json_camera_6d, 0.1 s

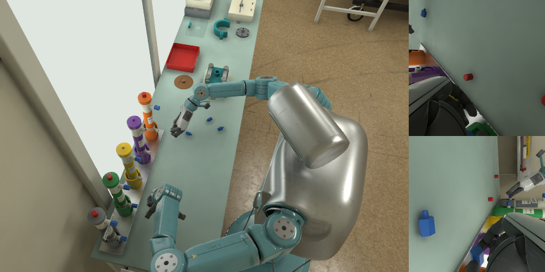R -147 -29 1461, -67 34 66, -12 83 -55, 3, tips 19 34 106, 19 59 108, 7 44 65. L -215 281 1223, -59 69 42, -2 50 -86, 15, tips 18 -26 107, 17 -68 108, 7 -43 74. Base. Camera 1254, 3 -55 -83
{"right": {"position": [-0.147, -0.029, 1.461], "rotation": [0.735, 0.444, 0.512, -0.118, 0.827, -0.549], "gripper": 0.003, "thumb": [0.019, 0.034, 0.106], "index": [0.019, 0.059, 0.108], "middle": [0.007, 0.044, 0.065]}, "left": {"position": [-0.215, 0.281, 1.223], "rotation": [0.805, 0.522, 0.282, -0.024, 0.504, -0.863], "gripper": 0.015, "thumb": [0.018, -0.026, 0.107], "index": [0.017, -0.068, 0.108], "middle": [0.007, -0.043, 0.074]}, "base": [0.000, 0.000, 0.000]}

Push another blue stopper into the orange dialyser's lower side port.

{"right": {"position": [-0.176, -0.013, 1.440], "rotation": [0.743, 0.484, 0.463, -0.183, 0.812, -0.555], "gripper": 0.000, "thumb": [0.019, 0.040, 0.103], "index": [0.020, 0.051, 0.103], "middle": [0.007, 0.044, 0.063]}, "left": {"position": [-0.203, 0.287, 1.219], "rotation": [0.885, 0.206, 0.418, 0.256, 0.534, -0.806], "gripper": 0.014, "thumb": [0.017, -0.027, 0.106], "index": [0.017, -0.068, 0.108], "middle": [0.007, -0.043, 0.074]}, "base": [0.000, 0.000, 0.000]}
